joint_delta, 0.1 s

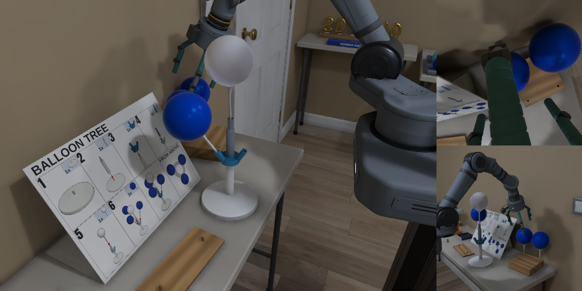R joints 61 -52 29 96 1 38 -43, 630 -193 1035, 40 3 -91, 25 -96 8, 127. Torso joints 796. Base. Camera 247 729 1440, 26 -81 -53, -95 -30 -1

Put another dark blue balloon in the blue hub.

R499500513499508486500500
